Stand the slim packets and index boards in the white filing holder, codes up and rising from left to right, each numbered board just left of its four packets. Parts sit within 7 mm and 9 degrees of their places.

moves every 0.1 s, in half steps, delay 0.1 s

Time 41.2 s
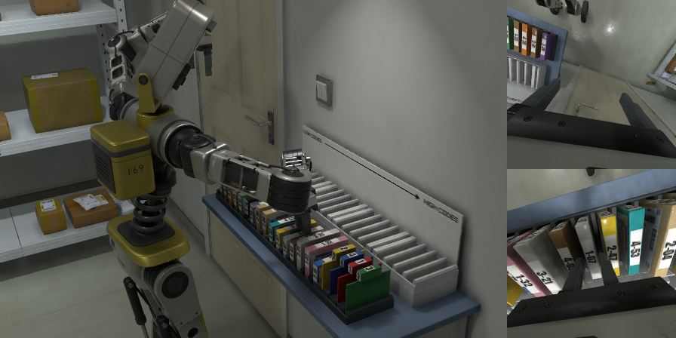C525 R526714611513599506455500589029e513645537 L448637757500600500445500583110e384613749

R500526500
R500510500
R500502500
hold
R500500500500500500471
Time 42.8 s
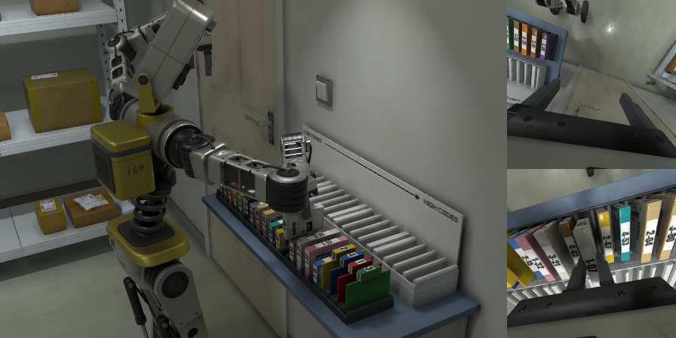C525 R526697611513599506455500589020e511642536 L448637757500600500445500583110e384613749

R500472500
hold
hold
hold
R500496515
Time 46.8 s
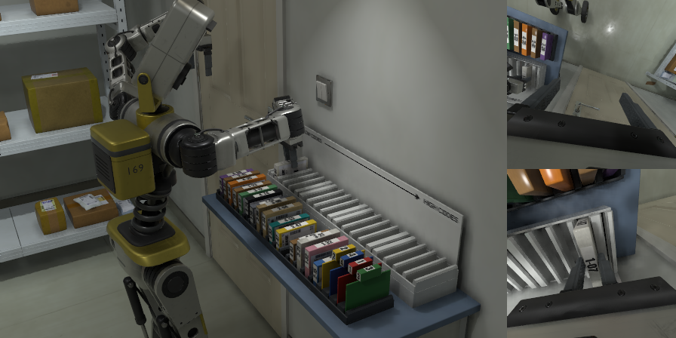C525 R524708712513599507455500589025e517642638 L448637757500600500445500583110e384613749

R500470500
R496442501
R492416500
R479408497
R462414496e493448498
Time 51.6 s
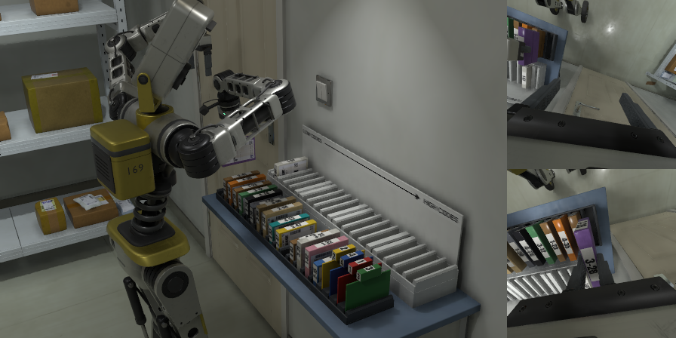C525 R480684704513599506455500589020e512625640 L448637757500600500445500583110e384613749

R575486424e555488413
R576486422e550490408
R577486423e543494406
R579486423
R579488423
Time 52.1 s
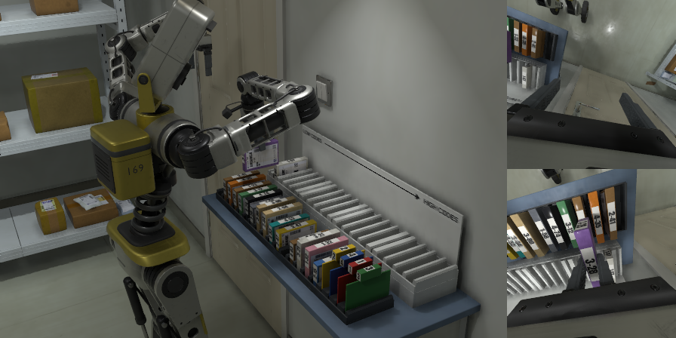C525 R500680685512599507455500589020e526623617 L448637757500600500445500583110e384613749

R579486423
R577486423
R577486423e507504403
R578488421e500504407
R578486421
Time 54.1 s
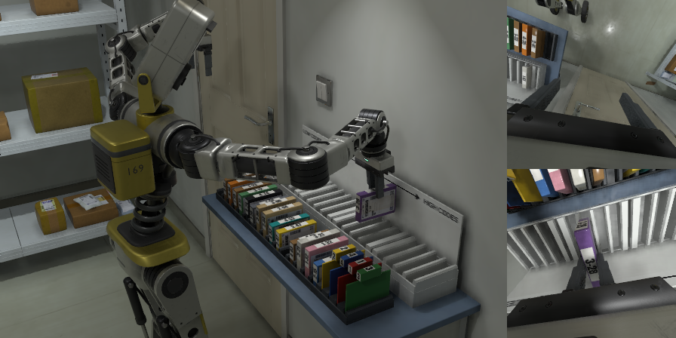C525 R575692611512599506455500589020e524640552 L448637757500600500445500583110e384613749

R498564501e500508500
R501544502
R501526502
hold
R500502500
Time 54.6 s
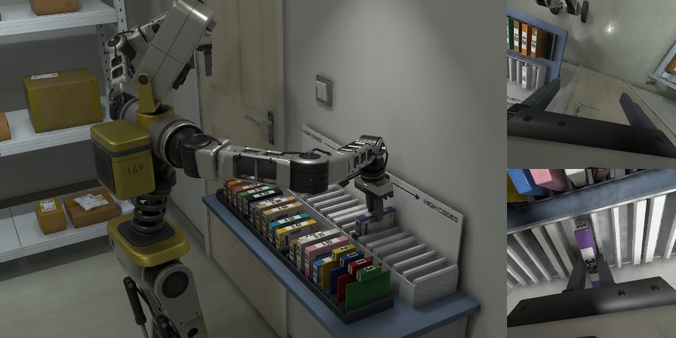C525 R575705611512599506455500589020e524641552 L448637757500600500445500583110e384613749

hold
hold
R500502500500500500514
R500502500500500500505
hold
hold
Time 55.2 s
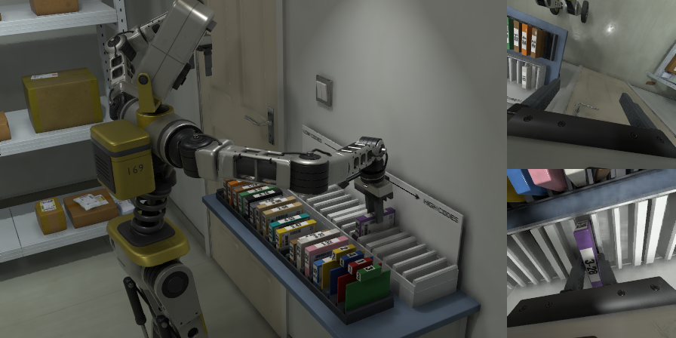C525 R575706611512599506455500589025e524642552 L448637757500600500445500583110e384613749

R500488500
R500468500
R496440501
R492414500
R480412503
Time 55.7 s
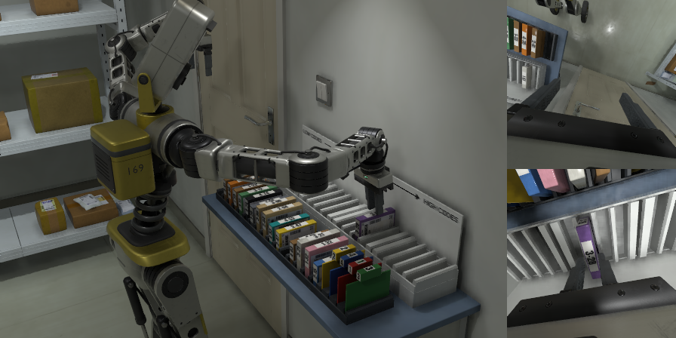C525 R575696611512599506455500589025e524640552 L448637757500600500445500583110e384613749

R462432506
R439462510500500500503
R417492514
R403514516
R395522518
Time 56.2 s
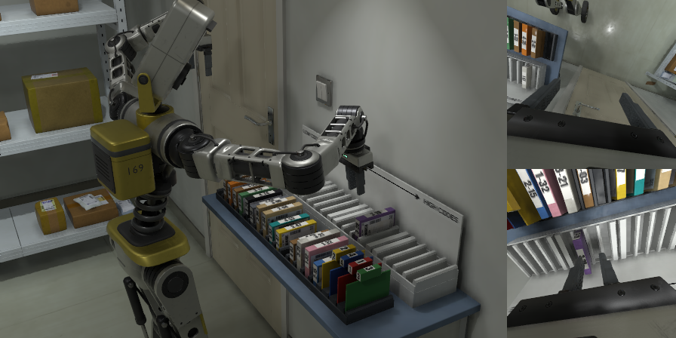C525 R557685614513599506455500589028e520638546 L448637757500600500445500583110e384613749

R393522518
R393520518
R397524517e495496495
R407532515
R426550511
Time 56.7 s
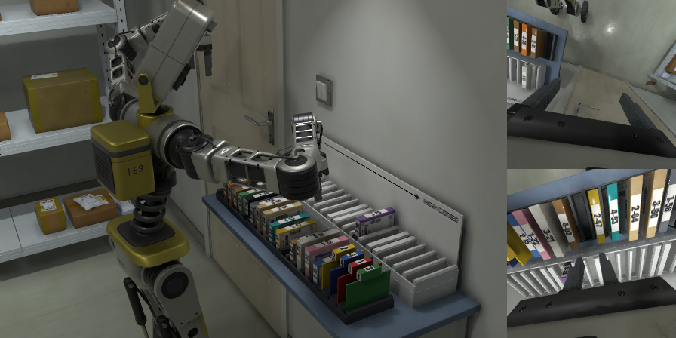C525 R531691618513599506455501589028e517639543 L448637757500600500445500583110e384614749

R451578509
R472584505
R488566501
R496540501
R500516500
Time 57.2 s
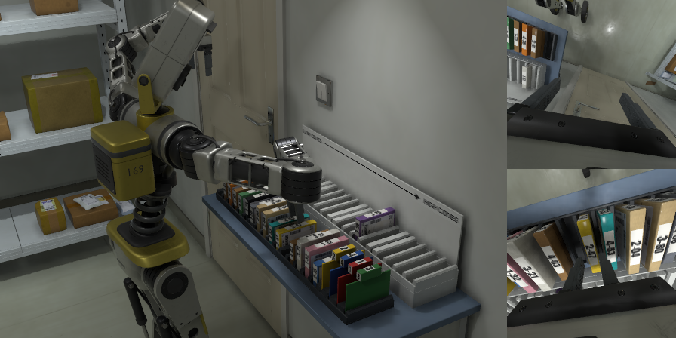C525 R522708619512599506455500589028e519643545 L448637757500600500445500583110e384614749

hold
hold
R500500500
R500510500
R500526500
R500538500
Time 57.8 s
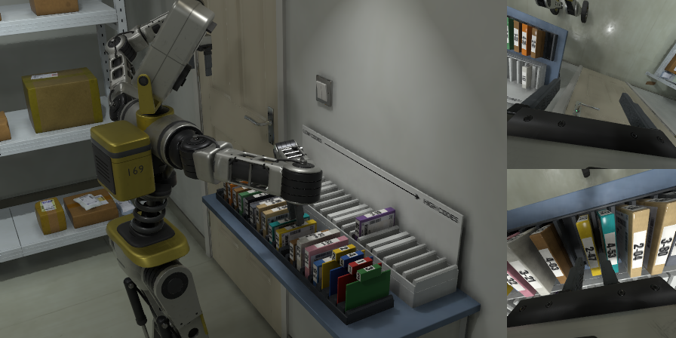C525 R522711619512599506455500589028e520644545 L448637757500600500445500583110e384614749

R500542500
R500532500
R500518500
hold
R500502500
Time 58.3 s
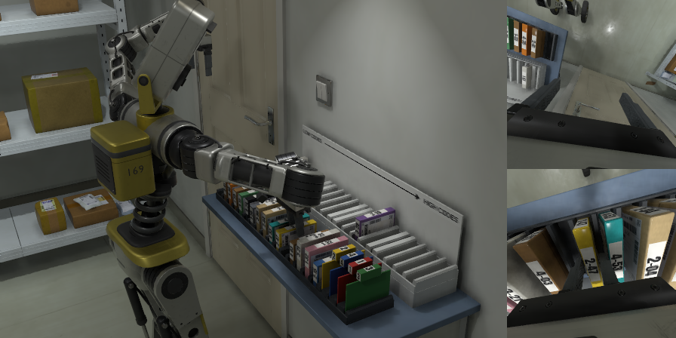C525 R522719619512599506455500589028e520646546 L448637757500600500445500583110e384614749

R500500500500502500472
hold
R500500500500500500500
hold
R500496500
R500478500
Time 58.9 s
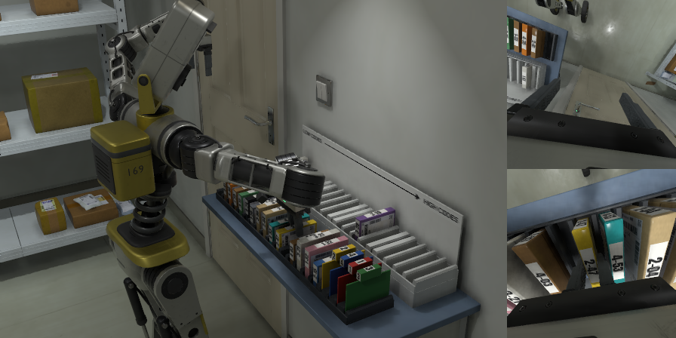C525 R522719619512599506455500589020e520646546 L448637757500600500445500583110e384614749

R500456500
R500428500
R500410500e492470494
R500422500
R500446500
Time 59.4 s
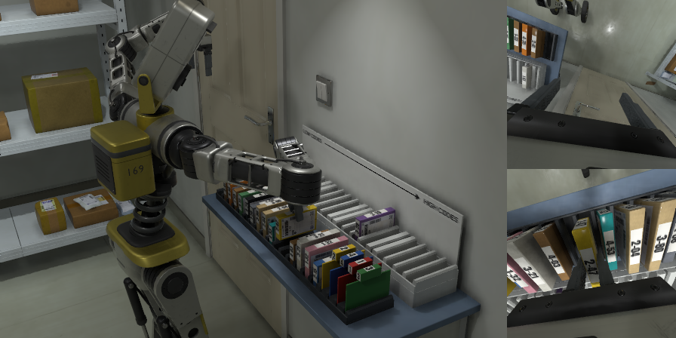C525 R522704619513599506455500589020e519642544 L448636757500600500445500583110e384614749

R498474501
R500490500
hold
hold
R510494508
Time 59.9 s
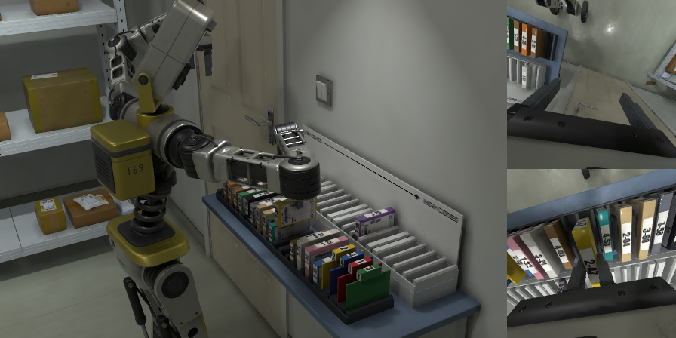C525 R522697619512599506455500589020e518640544 L448637757500600500445500583110e384613749

R523484517
R543470530
R561460542
R571454547
R574454551
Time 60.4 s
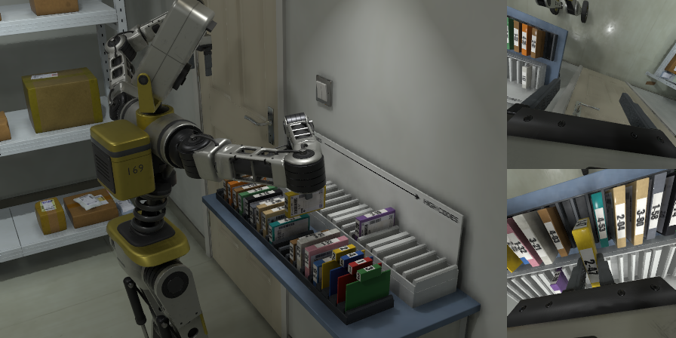C525 R532690627512599506455500589020e524636553 L448637757500600500445500583110e384613749

R576458552e526472557
R576468552
R573486549
R563508543
R550536532
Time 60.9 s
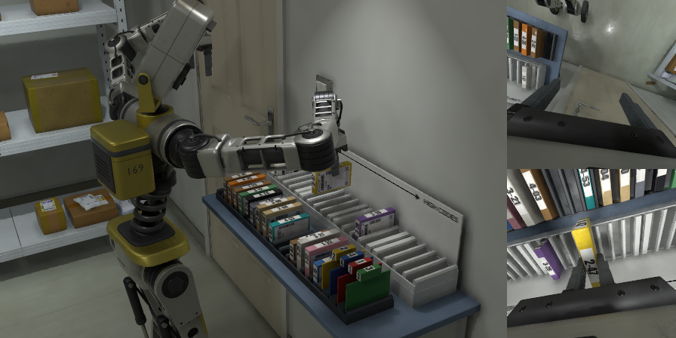C525 R552682641512599506455500589020e530632569 L448637757500600500445500583110e384613749

R535560522
R520578511
R507586504
R500578500e502524501
R498564501
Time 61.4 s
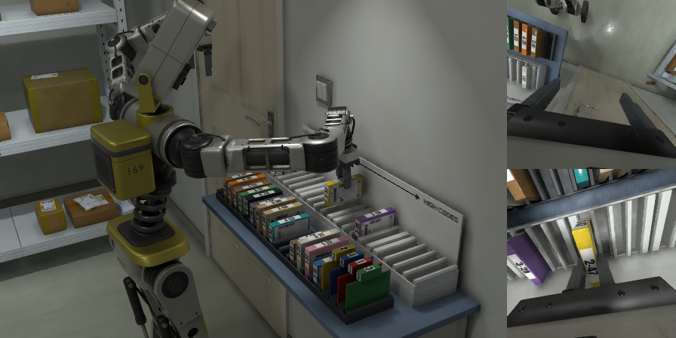C525 R559698645512599506455500589020e532638573 L448637757500600500445500583110e384613749

R498544501
R498528499
R500512500
hold
hold
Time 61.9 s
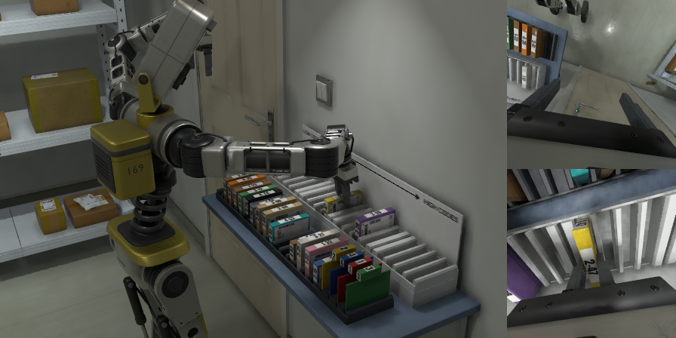C525 R558709645513599506455500589020e533642573 L448637757500600500445500583110e384613749

hold
R500500500500500500515
R500500500500500500505
hold
hold
R500490500
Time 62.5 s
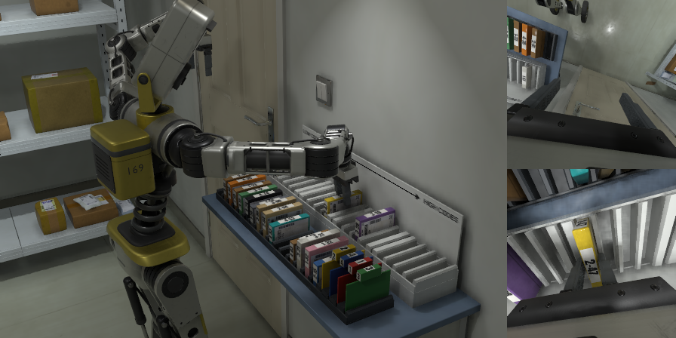C525 R558709645513599506455500589025e533642573 L448637757500600500445500583110e384613749

R500472500
R500446500
R498420501
R492406500e495458495
R484404500
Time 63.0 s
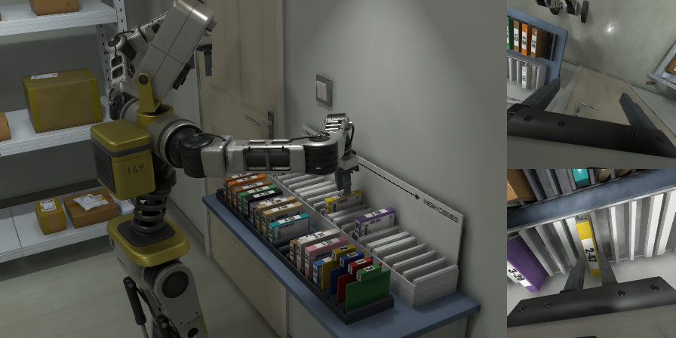C525 R558695645513599506455500589025e532636572 L448637757500600500445500583110e384613749

R471424500
R459458501
R442492501500500500503
R422518502
R409534502
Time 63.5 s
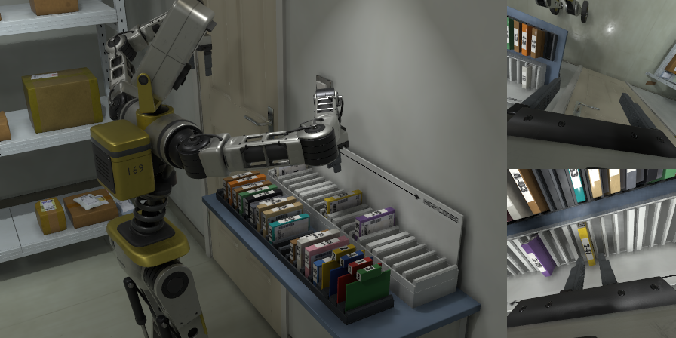C525 R547683645513599506455500589029e531632570 L448637757500600500445500583110e384613749

R405540503
R404540503e504504507
R402540504e506502515
R405542503e507504527
R412546503
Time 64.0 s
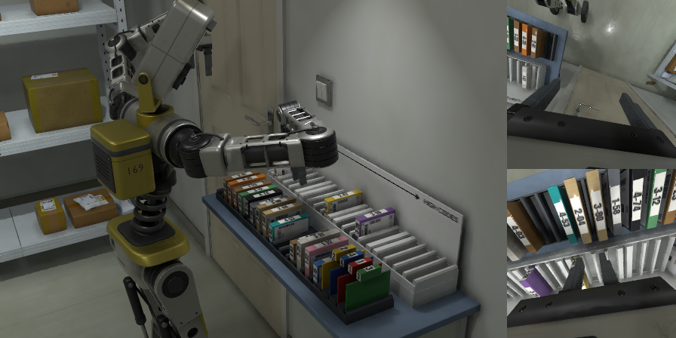C525 R523692645513599506455500589028e531633572 L448637757500600500445500583110e384613749

R432546502
R463542502501500502500
R488530501
R498514499
hold
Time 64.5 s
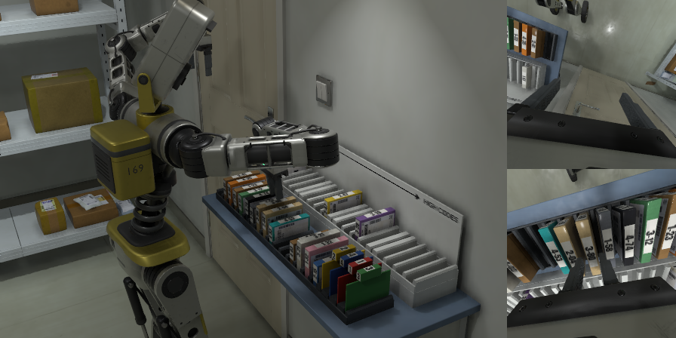C525 R509704646513599506455500589028e533637578 L448637757500600500445500583110e384613749

hold
hold
R501520502
R502540501
R502546499
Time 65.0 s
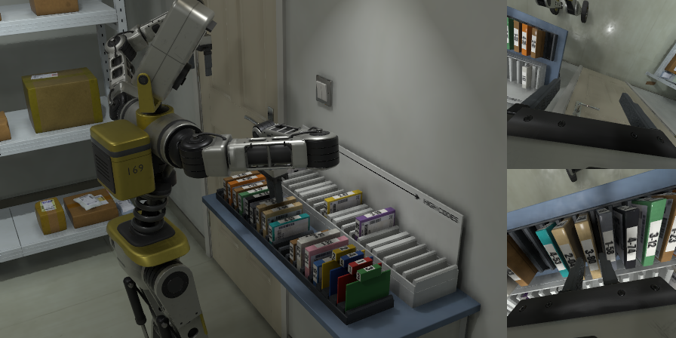C525 R508706646512599506455500589028e533638579 L448637757500600500445500583110e384613749

R500542500
R500528500
R500512500
hold
hold
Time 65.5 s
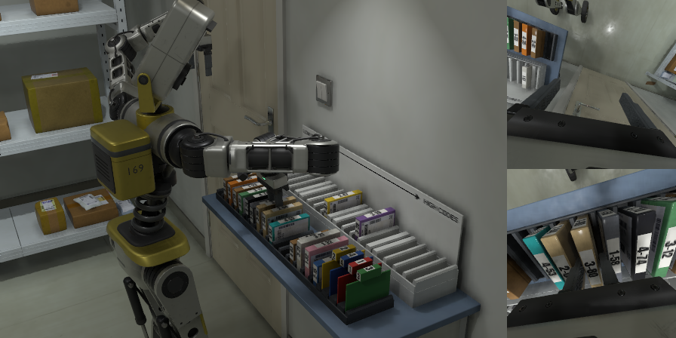C525 R509714646512599506455500589028e534643580 L448637757500600500445500583110e384613749

R500500500500500500472
hold
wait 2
R500498500
R500482500
R500460500
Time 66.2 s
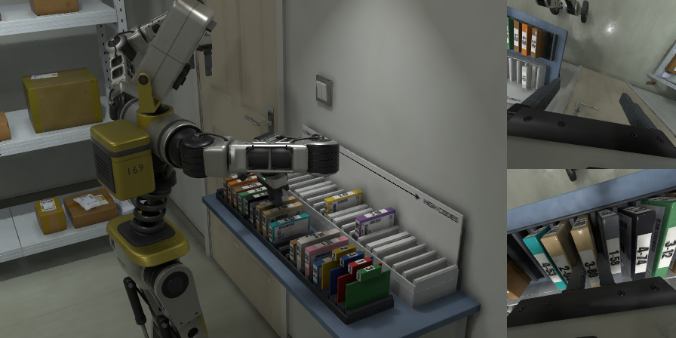C525 R509713646512599506455500589021e534643579 L448637757500600500445500583110e384613749

R500432500
R500412500e495450489
R500402500e492442492
R500404500
R500426500
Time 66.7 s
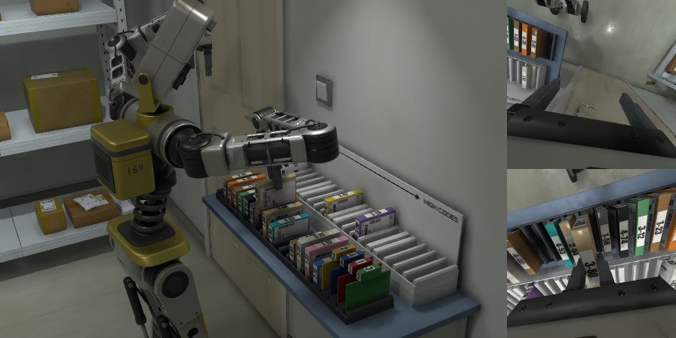C525 R509690646513599506455500589021e532631577 L448637757500600500445500583110e384613749

R500452500
R500476500
hold
hold
hold
R514496492
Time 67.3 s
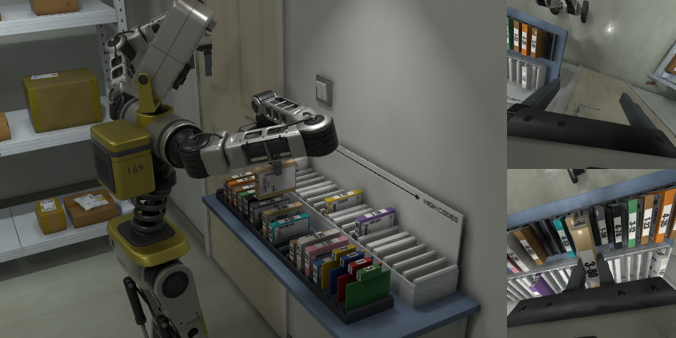C525 R509683645513599506455500589021e531628576 L448637757500600500445500583110e384613749

R532492481
R557486466
R576482453
R587480446
R590478443
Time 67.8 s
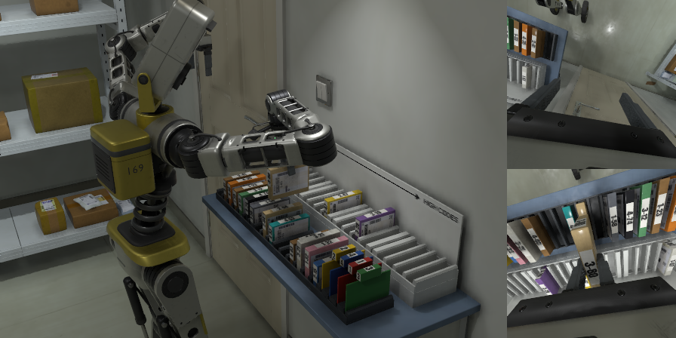C525 R520681639512599506455500589021e529630565 L448637757500600500445500583110e384613749

R592478442
R593478444e478508456
R593478444e480502466
R591478445
R590478443
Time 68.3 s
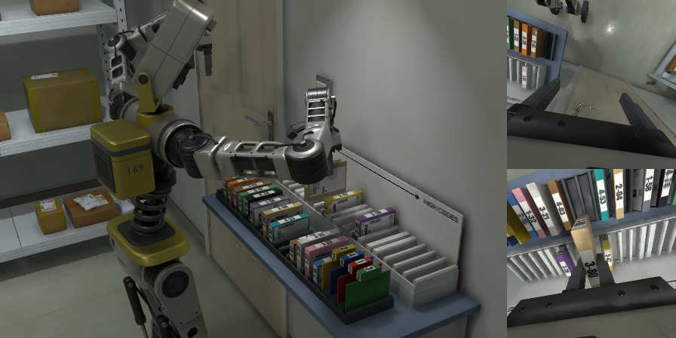C525 R545675624512599507455499589021e523633551 L448637757500600500445500583110e384613749

R591478445
R591480445
R585484448
R573506456
R559534465
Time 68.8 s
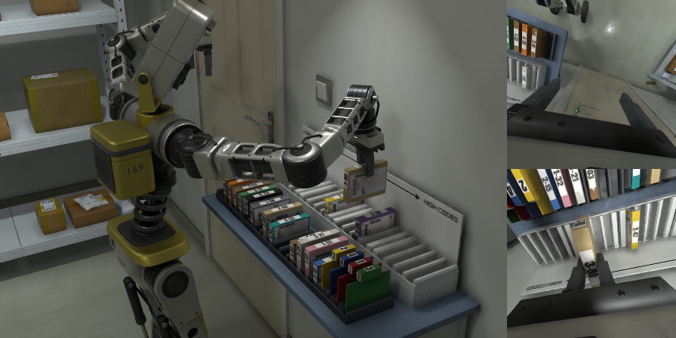C525 R572669608512599507455499589021e522634550 L448637757500600500445500583110e384613749

R541568476e499514496
R525592487e498518494
R513600494e498522494
R504596499
R500580500
